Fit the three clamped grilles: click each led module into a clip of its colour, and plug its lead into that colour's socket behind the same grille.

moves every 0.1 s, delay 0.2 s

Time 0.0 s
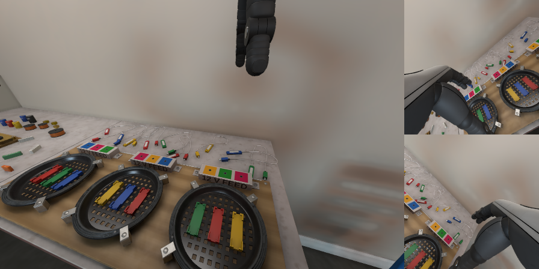C529 R513494292500600500519500598096t515488623i521606624m504606625e571479252 L416501289500600500481500402096t515512623i521394624m504394625e371504233 E511530

hold
R500498499 L500498499
R500494498e499496500 L500494499e500493496
R499488498e498491499 L500488498e500486493
R499482498501500500500e497486497 L499483497501500500500e500480490
R500478498e497483495 L499479498e501476489
R500475499e495481494 L500475499e503471489
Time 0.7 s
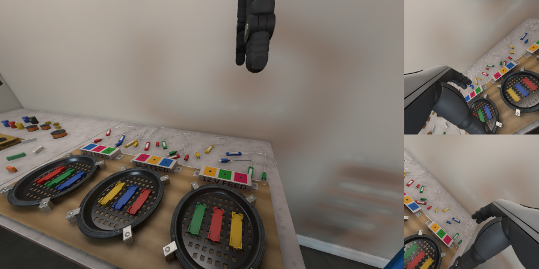C529 R513493295500600501519499598096t515488623i521606624m504606625e571481254 L416500291500600501481501402096t515512623i521394624m504394625e372504233 E511530

R500476499e495481494 L500475500e503471491
R500479500e497481494 L500478500e501474492
R500480500e498481494 L500480500e500476492
R500479500e497481494 L500480500e500475492
R500479500e497481494 L500479500e501475492
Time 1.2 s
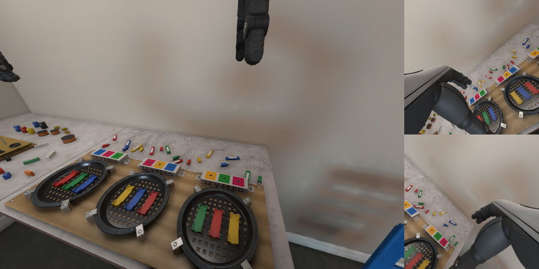C529 R514492300500600501519499598096t515488623i521606624m504606625e570481257 L417500297500600501481501402096t515512623i521394624m504394625e375499234 E511530

R500481500e497481494 L500480500e500476493
R500480500e497481494 L500480500e500476493
R500479501e497480493 L500479500e501475493
R500480501e497481494 L500480500e501476494
R500480500e497481494 L500480501e501476494
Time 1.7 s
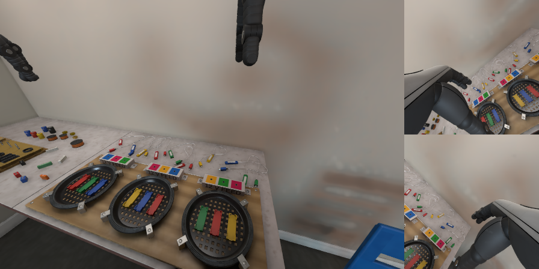C529 R516492306500600501519499598096t515488623i521606624m504606625e569482259 L418500303500600501481501402096t515512623i521394624m504394625e377497236 E511530

R500481500e498481495 L500482501e500477495
R500480501e497481495 L500480500e501475495
R500480501e497481494 L500480501e501475495
R500480501e497481494 L500480501e501475495
R500480501e497480495 L501479501e501475496
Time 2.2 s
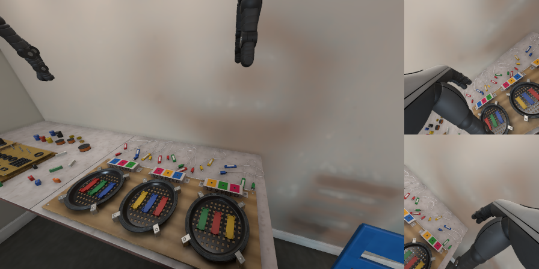C529 R517493312500600501519499598096t515488623i521606624m504606625e569483262 L420501309500600501481501402096t515512623i521394624m504394625e378495239 E511530

R500480501e497480495 L500479501e501474496
R501481501e497480495 L500481501e501475496
R501484502e498482496 L500484502e500478497
R500489502e500485498 L500488502499500500500e499482499
R500494502499500500500e500492500 L500494502e499489500
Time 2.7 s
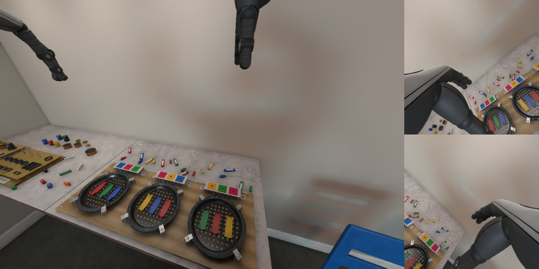C529 R518495319500600501519499598096t515488623i521606624m504606625e568486265 L421502315500600501481501402096t515512623i521394624m504394625e380495243 E511530

L501499501
R500500501
L500499500
hold
hold
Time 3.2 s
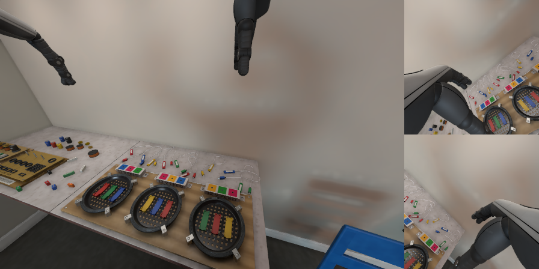C529 R518497320500600500520500598096t515488623i521606624m504606625e569486266 L421504317500600500481500402096t515512623i521394624m504394625e380494244 E511530

B501502500
B504507499
B509516498
B515525496
B520533495
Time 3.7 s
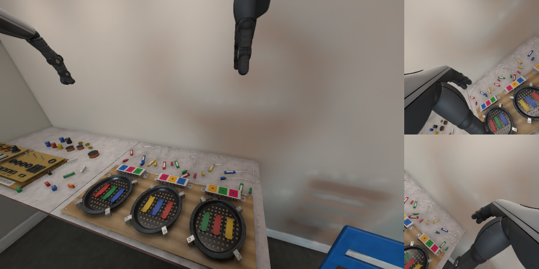C529 R518496320500600500519500598096t515488623i521606624m504606625e568486267 L421503316500600500481500402096t515512623i521394624m504394625e379494244 E511530

B523540494
B526546493
B529551493
B532554493
B533555492
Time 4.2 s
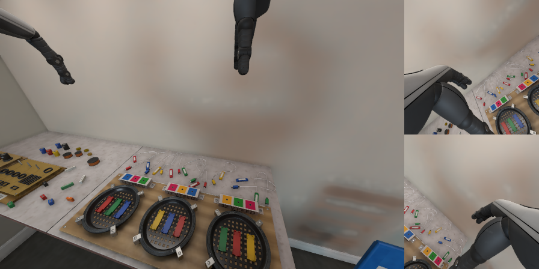C529 R518496320500600500519500598096t515488623i521606624m504606625e571486264 L421504316500600500481500402096t515512623i521394624m504394625e382494241 E511530

B533556491
B532555492
B531553492
B529550493
B526545494
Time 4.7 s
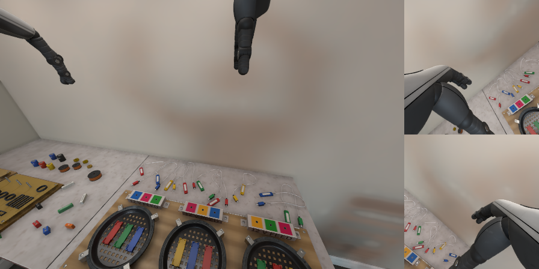C529 R518496320500600500519500598096t515488623i521606624m504606625e569486266 L421504316500600500481500402096t515512623i521394624m504394625e380494243 E511530

B522539494
B518531495
B514523496
B509515498
B504507499
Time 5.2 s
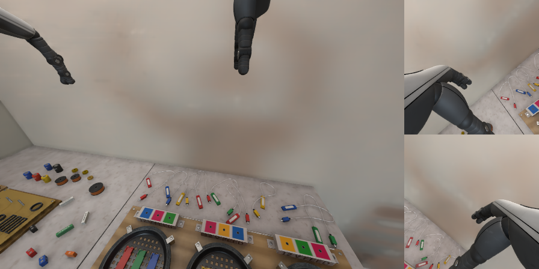C529 R518496320500600500520500598096t515488623i521606624m504606625e569486265 L421504316500600500481500402096t515512623i521394624m504394625e381494242 E511530

hold
hold
hold
hold
hold
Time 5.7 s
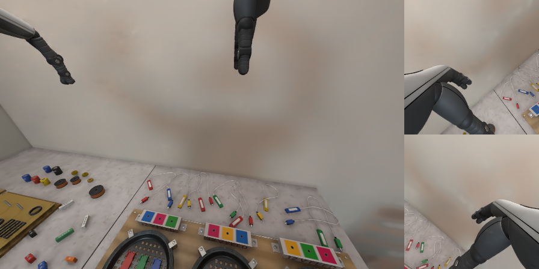C529 R518496320500600500519500598096t515488623i521606624m504606625e568486266 L421504316500600500481500402096t515512623i521394624m504394625e380494244 E511530

hold
hold
E497505
E486525
E472552
E461572
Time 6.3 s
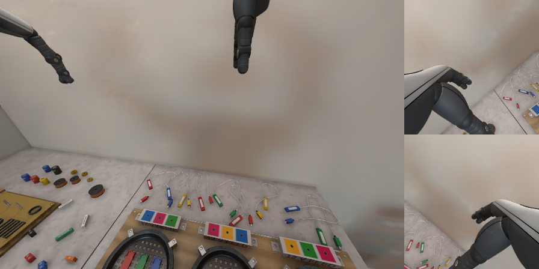C533 R515495321500600500516500599096t515488623i521606624m504606625e567485269 L418502315500600500484500401096t515512623i521394624m504394625e379493240 E509533

E462572
E473550
hold
hold
hold
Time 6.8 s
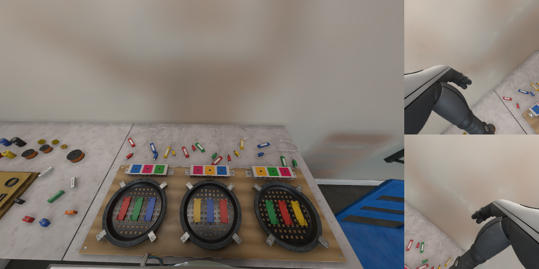C549 R501489327500600500501500600096t515488623i521606624m504606625e560479284 L406496306500600500499500400096t515512623i521394624m504394625e379487226 E500549

hold
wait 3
R499501500499500501500
R497504500498499504500
R494508501496499508500
R490512501493499513500e511508507
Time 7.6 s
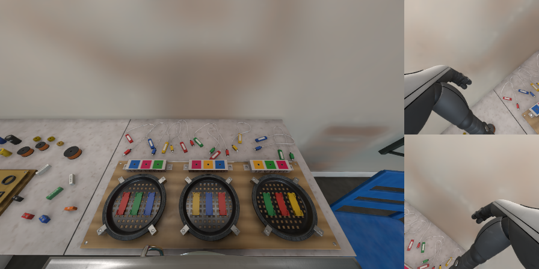C550 R499490327497600498500502600096t515488623i521606624m504606625e560479285 L405496305500600500500500400096t515512623i521394624m504394625e379487226 E500550

R487514500489499518500e515510508
R484516497486499523500e518515512
R482515494482500527500e522520513
R482512491477502531500e525524514
R483507488471505534500e528528514
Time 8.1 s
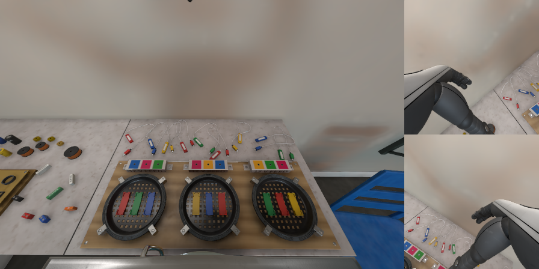C550 R490497325463590477494523597096t515488623i521606624m504606625e568486290 L405496305500600500500500400096t515512623i521394624m504394625e379487226 E500550

R486500486465507536500e531532512
R492493488458510538500e534537510
R500486493451512539500e536540507
R509480500445514538500e537543503
R520477511439515537500e537543498
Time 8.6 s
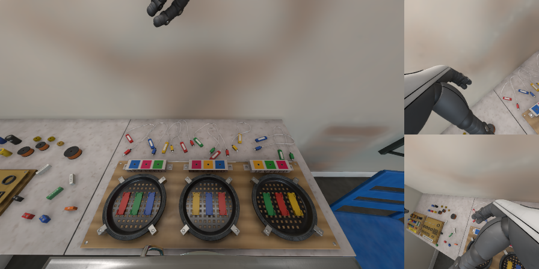C550 R483493318416517448474572565096t515488623i521606624m504606625e585504296 L405497305500600500500500400096t515512623i521394624m504394625e379487226 E500550

R531481523433515536500e537544493
R542489536428514534500e539545486
R550504545425514533500e537543481
R556522551422513532500e535541476
R559542552421512532500e532537472
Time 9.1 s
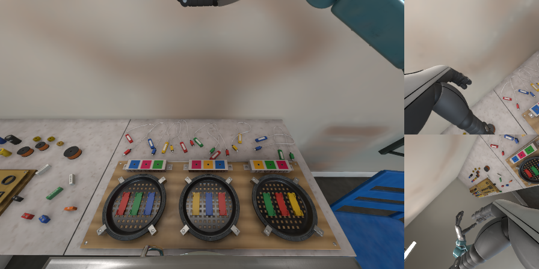C550 R504484338436430530424557470096t515488623i521606624m504606625e605527291 L405496305500600500500500400096t515512623i521394624m504394625e379487226 E500550

R559563546421513531500
R557581535422514530500
R554593520424515529500
R552596505430518526500
R550589493438521522500
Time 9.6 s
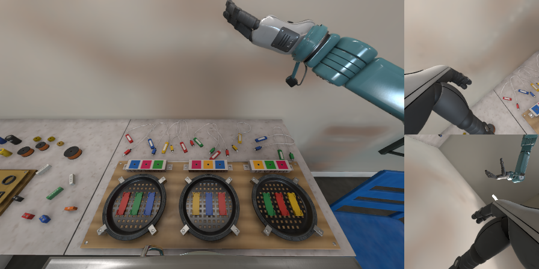C550 R534522359475503597410462478096t515488623i521606624m504606625e621543273 L405496305500600500500500400096t515512623i521394624m504394625e379487226 E500550

R549579484446524519500
R546569477452526516500
R542561470458526513500
R538554465463525510500
R533546463467523507500
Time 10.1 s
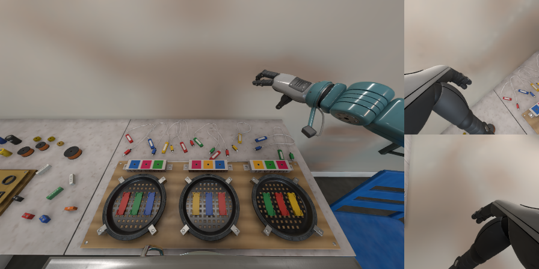C550 R560566348496581558438452562096t515488623i521606624m504606625e630544256 L405496305500600500500500400096t515512623i521394624m504394625e379487226 E500550

R528538463471521505500
R524531465475519504500
R519523469480517502500
R515517474485513501500
R511512481489509500500
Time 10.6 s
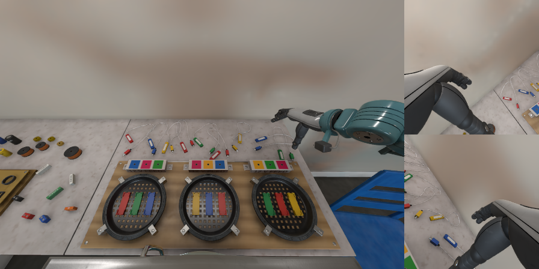C550 R576588326500600509475491597096t515488623i521606624m504606625e633540246 L405496305500600500500500400096t515512623i521394624m504394625e379487226 E500550

R507507488493506500500
R502503495496503500500
hold
hold
hold
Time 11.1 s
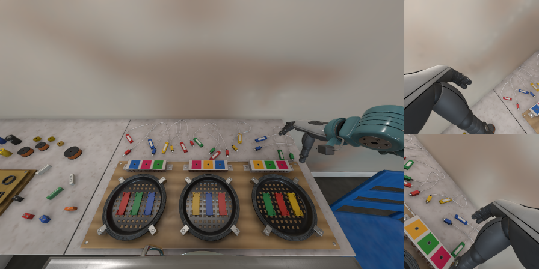C550 R578590321500600499483500599096t515488623i521606624m504606625e634538245 L405496305500600500500500400096t515512623i521394624m504394625e379487226 E500550

B500499500
B501491500
R501500500 B503478500
B505465500
B507454500
B508446500
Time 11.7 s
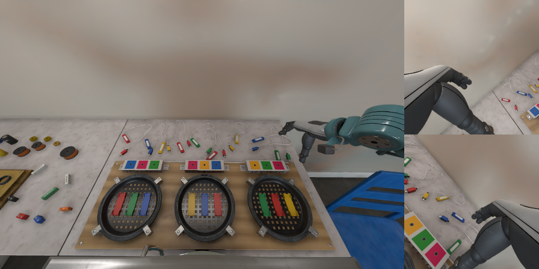C550 R579590321500600500483500599096t515488623i521606624m504606625e631538244 L405497305500600500500500400096t515512623i521394624m504394625e376487225 E500550

B509443500
B509443500
B508446500
B506453500
B505463500
